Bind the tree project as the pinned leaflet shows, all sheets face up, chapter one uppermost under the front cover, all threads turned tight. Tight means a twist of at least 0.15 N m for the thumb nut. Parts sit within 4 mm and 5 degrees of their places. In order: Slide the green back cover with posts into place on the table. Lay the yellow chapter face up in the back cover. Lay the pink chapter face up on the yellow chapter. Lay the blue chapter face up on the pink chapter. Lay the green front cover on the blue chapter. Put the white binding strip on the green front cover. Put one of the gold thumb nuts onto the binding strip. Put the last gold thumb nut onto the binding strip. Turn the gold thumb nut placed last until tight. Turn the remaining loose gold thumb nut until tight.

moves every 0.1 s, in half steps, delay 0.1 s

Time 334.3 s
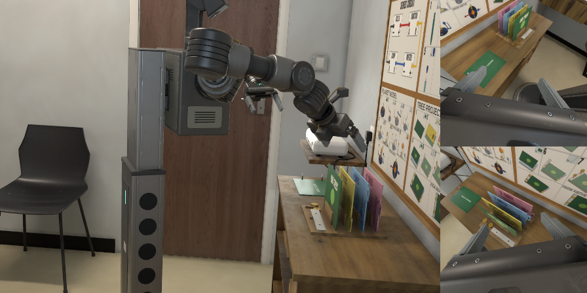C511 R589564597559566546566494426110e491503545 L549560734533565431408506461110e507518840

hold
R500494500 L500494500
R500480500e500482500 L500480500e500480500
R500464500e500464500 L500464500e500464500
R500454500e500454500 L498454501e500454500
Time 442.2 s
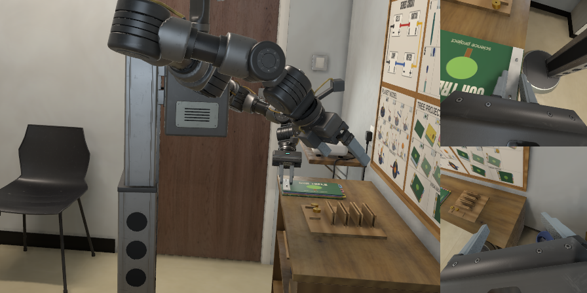C511 R568554515568566531546494411110e459492489 L568624707494572431400500509025e520555782

L495504506501500502500
hold
L498506501
hold
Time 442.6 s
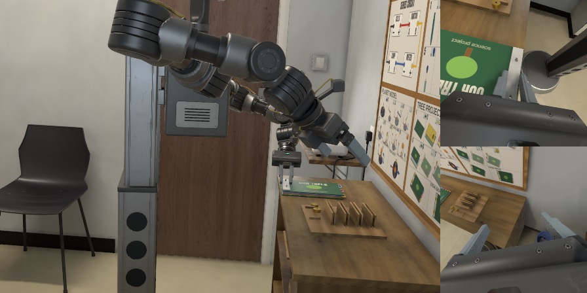C511 R568554515568566531546494411110e459492489 L567624708494572430400500509025e519554782

hold
hold
L500502500500500500510
L499498498
hold
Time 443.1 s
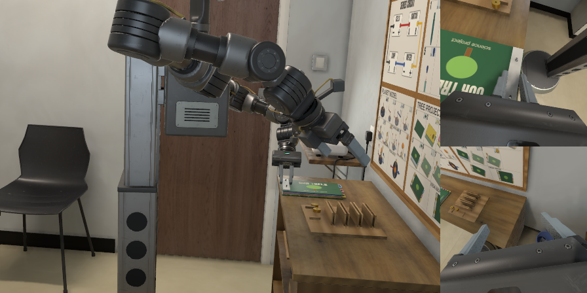C511 R568554515568566531546494411110e459492489 L567624708494572431400500509030e519554782

hold
hold
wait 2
L501482502
L502462499503496500500
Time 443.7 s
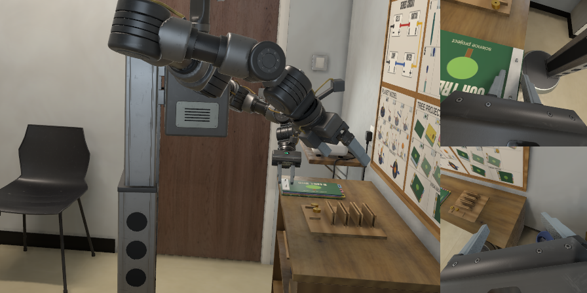C511 R568554515568566531546494411110e459492489 L567624708494572431400500509035e519554782

L508454484507478500500
L516464468513454501500
L526480447521430502500
L531492438526414506500
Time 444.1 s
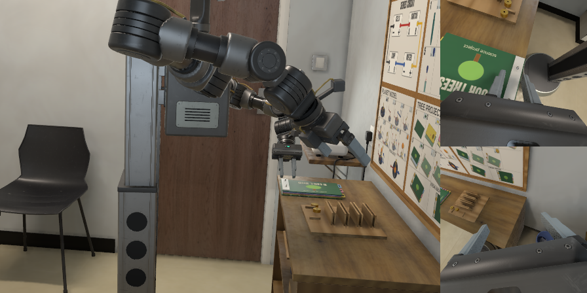C511 R568554515568567531546494411110e459492489 L569617705504575434400500494035e517552784

L530498436526412508500
L526500441523418511500
L523502446519426513500
L521502450515430514500e637484400
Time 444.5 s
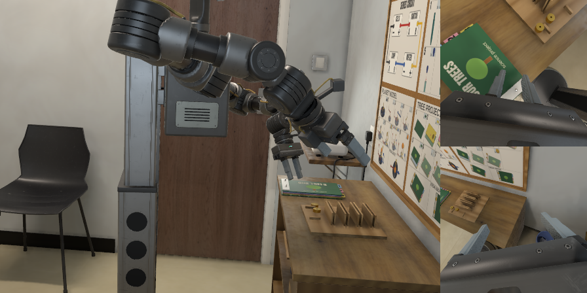C511 R568554515568566531546494411110e459492489 L574616693531586459419500441035e526558776

L517502453513434515500e651442385
L517502453513432518500e655412370
L517504448512426523500e646394347
L514506445510420525500e623386339
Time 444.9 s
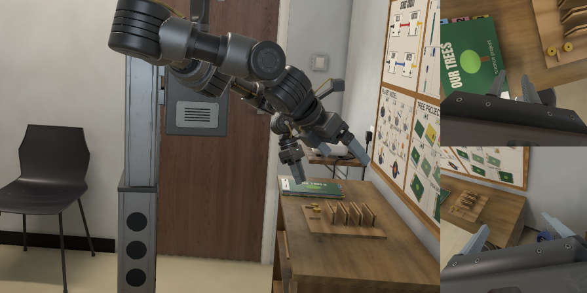C511 R568554515568567530546493411110e459492489 L578616682535592482456500410035e554550754

L512508439506412528500e592386334
L512510432502404530500e564398347
L514514428495402531500e538414366
L515514425490404527500e520446394
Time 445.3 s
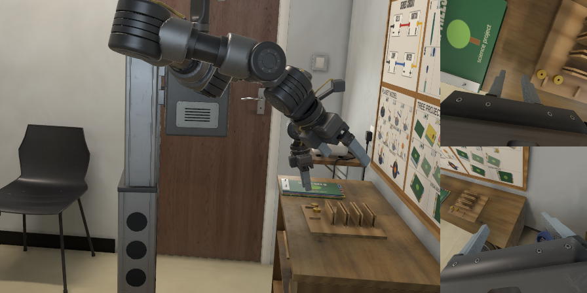C511 R568554515568567531546494411110e459492489 L581618670521598503514501401035e573529723

L513512433486414522500e507486435
L508510447487428517500e501516467
L504508465490448510500e499522488
L504504478494466505500
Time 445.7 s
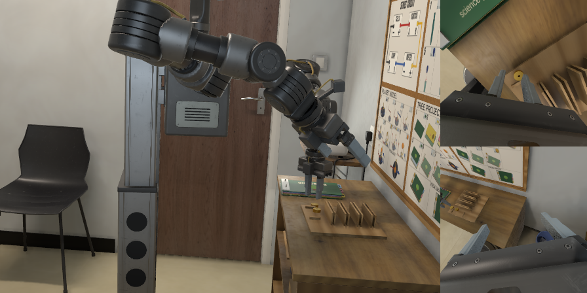C511 R568554515568566531546494411110e459492489 L583621656502600503568501426035e576524707

L502502489497484502500
hold
L500500500
hold
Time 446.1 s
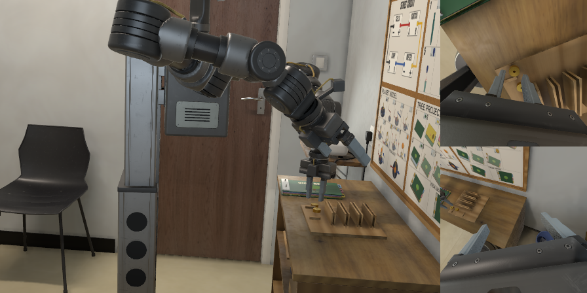C511 R568554515568566531546494411110e459492489 L584621653499600501579501438035e576526706

hold
hold
L500500500
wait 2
L501516502499500498500
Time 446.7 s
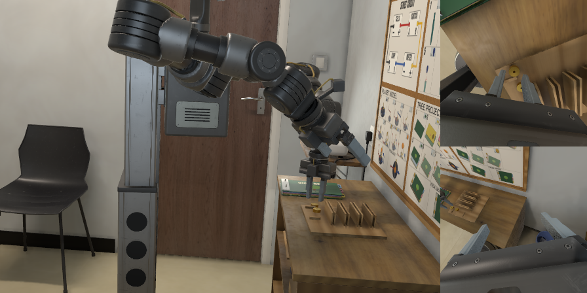C511 R568554515568566531546494411110e459492489 L584622653500600501578501438035e576526706

L502532503
L501534504
L501524502
hold
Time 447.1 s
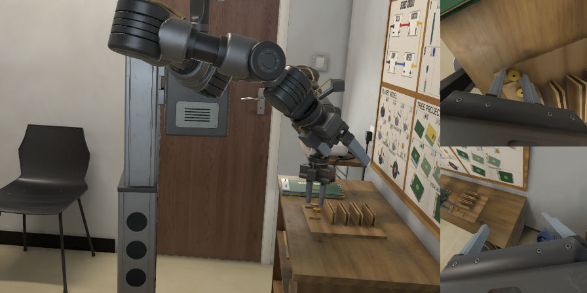C511 R568554515568566531546494411110e459492489 L584626653500600500578500438035e575529706

hold
hold
L498500501500500500465
hold
